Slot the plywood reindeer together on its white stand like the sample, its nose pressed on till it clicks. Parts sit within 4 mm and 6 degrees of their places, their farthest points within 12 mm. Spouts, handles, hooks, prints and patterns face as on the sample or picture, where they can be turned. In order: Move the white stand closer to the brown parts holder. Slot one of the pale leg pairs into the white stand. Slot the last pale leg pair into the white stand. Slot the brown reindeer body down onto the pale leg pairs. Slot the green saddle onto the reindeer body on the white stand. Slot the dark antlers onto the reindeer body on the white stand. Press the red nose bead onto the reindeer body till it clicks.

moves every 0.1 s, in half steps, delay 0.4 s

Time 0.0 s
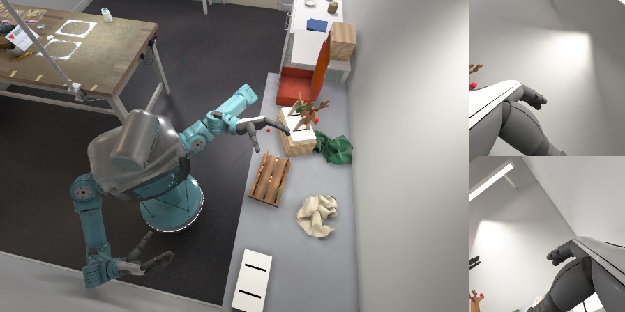C560 R439704287566506575572468439096t515488623i521606624m504606625e357772288 L532655359552489415416511447096t515512623i521394624m504394625e514694444

hold
R500498500 L500498500
R498490501e492488499 L498492501e498492501
R498482501e486476499 L498482504e498482504
R497474503e484466503 L497472505e495472507
R500468503e487460506 L497468503e494462508
R501462502e488452507 L498462501499500498500e492454509
R498454501499500498500e490446506 L500454503e491448511
R498448501e491442505 L501448502e488442510
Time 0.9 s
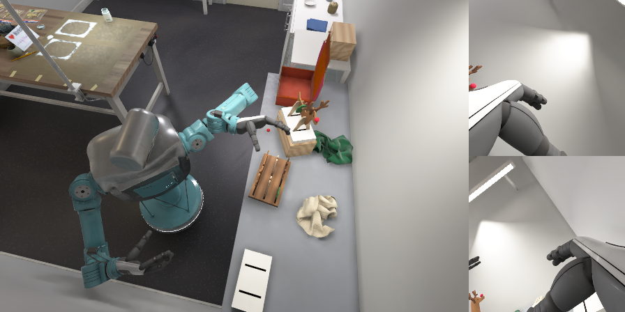C560 R438701288566506575572468439096t515488623i521606624m504606625e355767288 L532652360552489416416511447096t515512623i521394624m504394625e513691445

R500448500e493442504 L500450500e486442509
R500454500e492446506 L499456498e491446508
R500460500e493452511 L500460500e492450506
R500462500e493452511 L501460502e491450508
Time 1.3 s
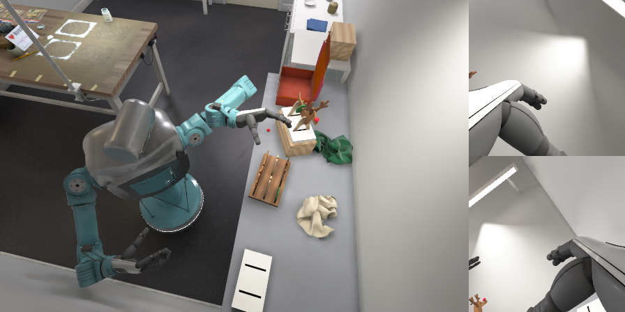C560 R438692288566506575572467439096t515488623i521606624m504606625e352756289 L531643360552488416416511447096t515512623i521394624m504394625e511680447

R500460500e495452509 L498458501e491450508
R500458500e496450508 L500458500e492450506
R500460500e495452509 L500460500e492450506
R500458500e496450508 L500460500e492450506
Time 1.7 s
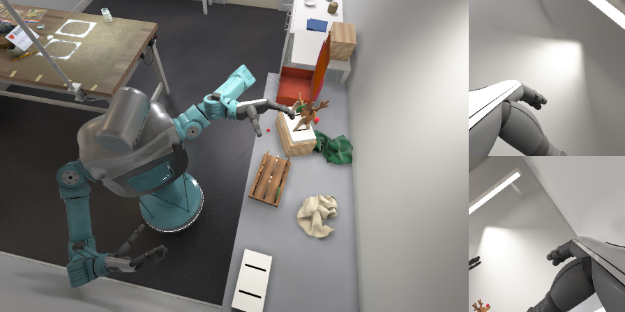C560 R438682288566505575572467439096t515488623i521606624m504606625e351745291 L531633360552488416416511447096t515512623i521394624m504394625e509668448

R500460500e496452508 L500460500e494450505
R500462500e496452508 L500460500e494452505
R500458500e496452508 L500458500e493450504
R502458499e498450507 L500458500e493450504
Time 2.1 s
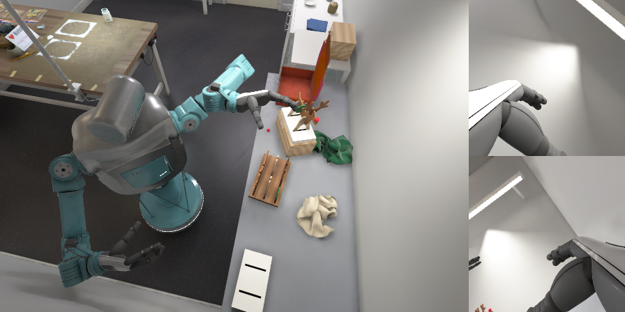C560 R438673288566506575572467439096t515488623i521606624m504606625e350734293 L531624360552488416416511447096t515512623i521394624m504394625e507657450

R500460500e496452508 L500460500e495452504
R500460500e496452508 L502460499e494452502
R500458500e498452507 L502458499e494452502
R502460499e498454507 L500460500e494454502
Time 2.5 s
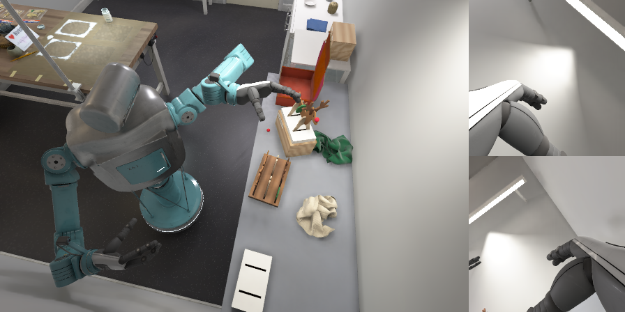C560 R438664288566505575572467439096t515488623i521606624m504606625e349723294 L531615360552488416416511447096t515512623i521394624m504394625e505646451

R502464499e498456507 L500464500e495456504
R500460500e498454507 L502460499e496454501
R500458500e498452507 L500458497e496452501
R500458500e498450507 L499458498e496452501
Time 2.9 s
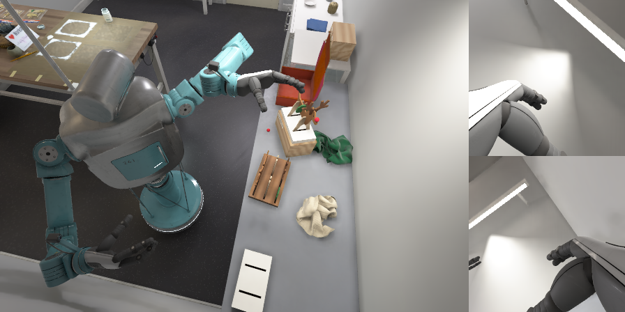C560 R438655288566506575572467439096t515488623i521606624m504606625e349713296 L531606360552488416416511447096t515512623i521394624m504394625e504636452

R502460499e498452507 L500460500e497454503
R502460499e498454507 L500460500e497454503
R500460500e497454505 L502458499501500502500e496454501
R499460498e497454505 L502458499e497456500
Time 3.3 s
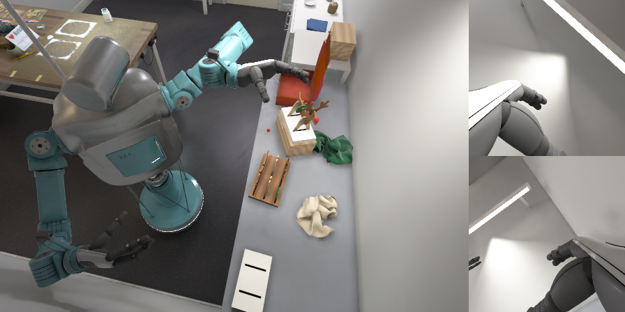C560 R438646288566506575572467439096t515488623i521606624m504606625e348703298 L531598360552488416416511447096t515512623i521394624m504394625e503626452

R499460498e497454505 L500460500e498458501
R502462499501500502500e499454506 L500462500e498458501
R502460499e498454504 L502460499e497456500
R500460500e498454504 L500460497e499458498
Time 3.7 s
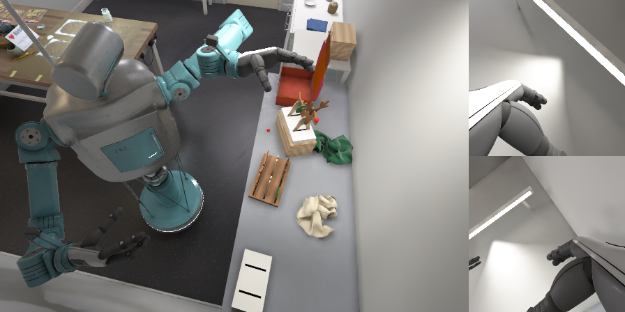C560 R438637288566505575572467439096t515488623i521606624m504606625e348693299 L532589360552489416416511447096t515512623i521394624m504394625e503616452

R500464500e497458505 L500464497e502462499
R502474499e495462507 L502474499e503466500
R502482499e495472507 L502482499e503476500
R500488497e497484503 L502490499e504488499
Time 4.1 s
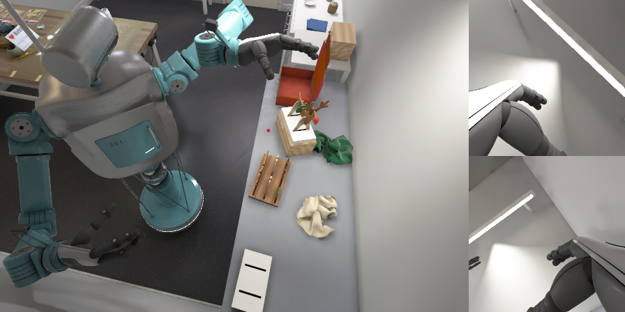C560 R438629288566505575572468439096t515488623i521606624m504606625e348683300 L532580359552489416416511447096t515512623i521394624m504394625e502607452

R500496497
hold
hold
hold
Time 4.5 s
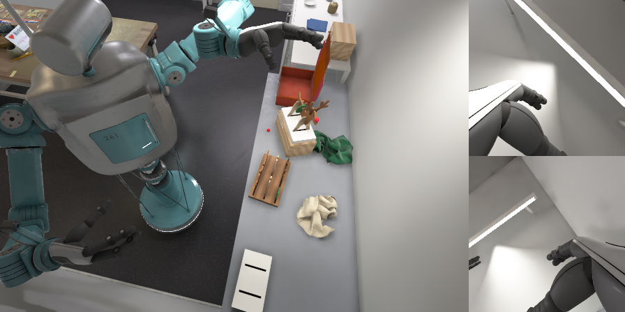C560 R439624288566506575572468439096t515488623i521606624m504606625e347677301 L532575359552489415416511447096t515512623i521394624m504394625e503602452

R493512511499506498500 L508518504e514524501
R485528520497512497500 L522542505e530552501
R484536524495520494500 L537566510500502500500
R481534524492526491500 L544580513500504500500
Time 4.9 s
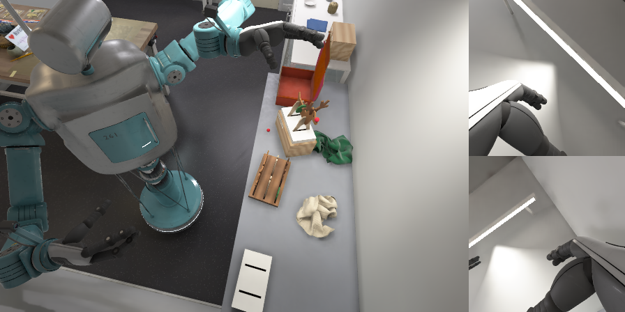C560 R439624287566506575572468439096t515488623i521606624m504606625e347677301 L532575359552489415416511447096t515512623i521394624m504394625e503602452

R478534524489530491500 L543592508501510502500
R477534519488532489500 L540598501503518500500
R474536516488532489500 L531600487503524500500
R472536513487530490500 L519602473503530500500
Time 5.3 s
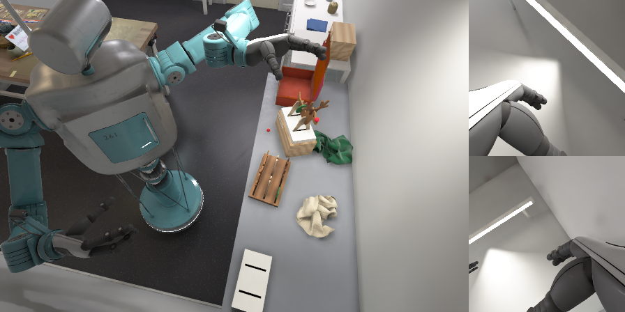C560 R436630291576505565562463430096t515488623i521606624m504606625e338686306 L539588361551489415415511448096t515512623i521394624m504394625e509617454

R471536512487530490500 L506598461503532497500
R469536510485530492500 L499594452503532497500e486596499
R472536513485530492500 L492592447506530498500e484596484
R474538516484532493500 L485588442505530496500e481600471
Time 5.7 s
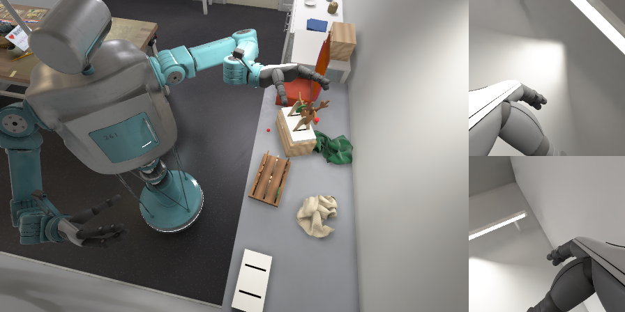C560 R431638294590504544540452422096t515488623i521606624m504606625e328695316 L545609358536491407408511463096t515512623i521394624m504394625e512645458

R478540521485532494500 L480586441506530495500e478586471
R478540524483530496500 L474584444506528495500e481562480
R479540528482530497500 L466584453508526494500e483544488
R482542531482530497500 L457586461509526492500e482536497
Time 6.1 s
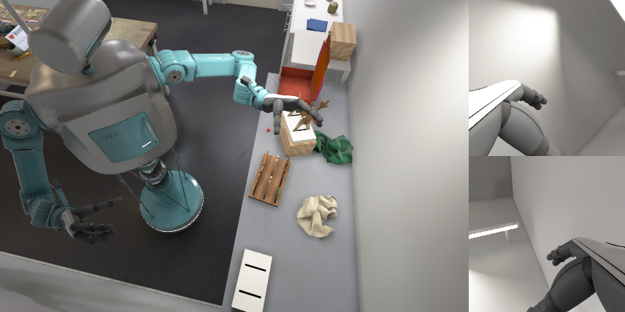C560 R425646296598502522519441421096t515488623i521606624m504606625e325706332 L543629346514494401402515486096t515512623i521394624m504394625e508666455

R484542531482530497500 L451588473509524492500e478532505
R484542531482530497500 L443584485511522491500
R485544528482528497500 L435582497512520490500
R486544527482526500500 L430576506512520490500
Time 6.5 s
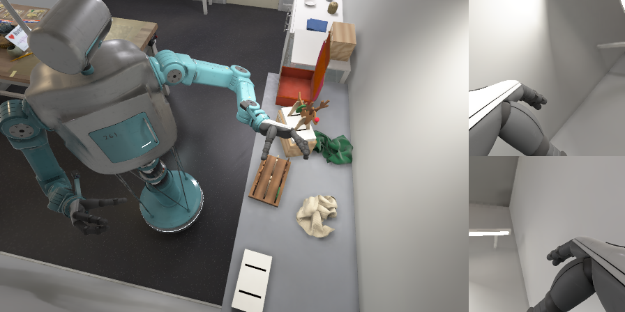C560 R420655301600500499499431427096t515488623i521606624m504606625e325714353 L534648336493499400402520506096t515512623i521394624m504394625e504678452

R488542523487520500500 L426570517514518491500
R490536519493512501500 L424566524516516492500
R493522511496506501500 L421564521518514490500e484492537
L422568513519514489500
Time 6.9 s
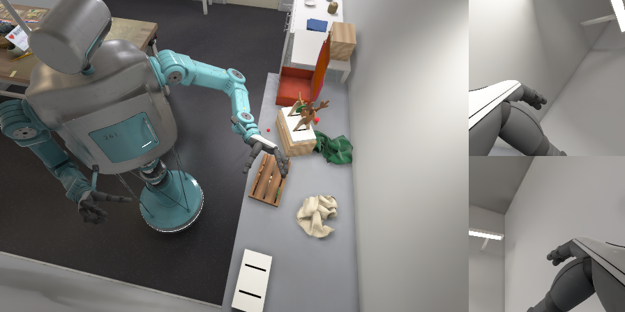C560 R416664306597497477483422440096t515488623i521606624m504606625e322715371 L520666334478509403406526523096t515512623i521394624m504394625e498684456

L425570500521512488500
L427572488522510489500
L430574475524510491500
L432572465525508489500
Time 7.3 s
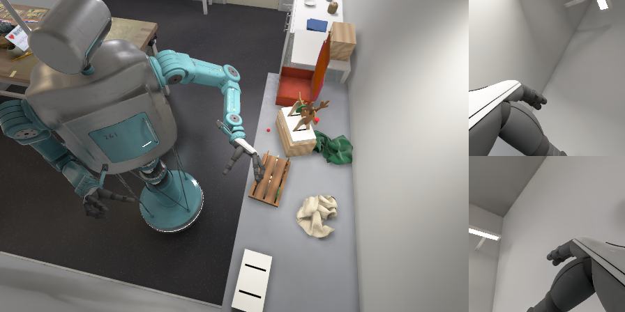C560 R415669309596496471480420444096t515488623i521606624m504606625e320714376 L503681339469523408411528536096t515512623i521394624m504394625e493684463

L437572456526506491500
L442572449529506491500
L447572443529504491500e508530415
L450570437530502493500e496534407
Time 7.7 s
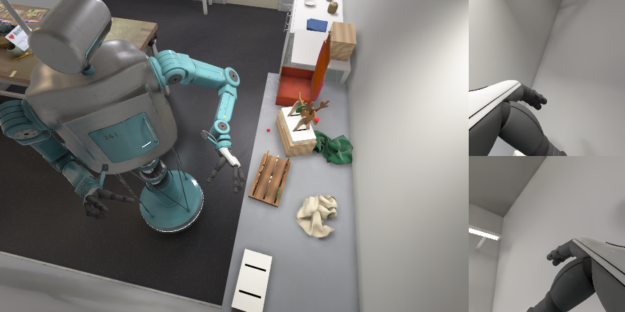C560 R415669309596496472480420444096t515488623i521606624m504606625e320714376 L487698334466540415416528547096t515512623i521394624m504394625e494687458

L451568432533502493500e485536401
L451566429533502493500e477534394
L453566428533502493500e470528392
L454566429533500496500e463522390
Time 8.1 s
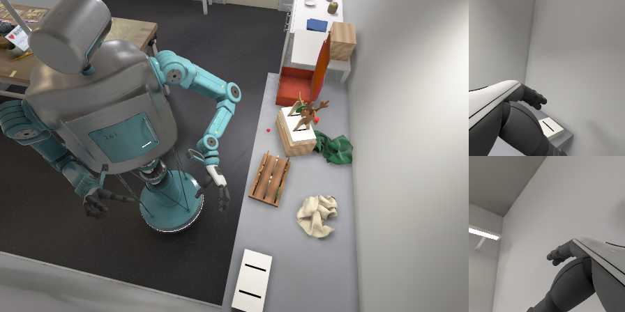C560 R415669309596496472480420444096t515488623i521606624m504606625e320714376 L476714322467559426419522554096t515512623i521394624m504394625e494695440

L453564428534498497500
L454564426531498497500
L457564429527500498500
L459562435520500499500
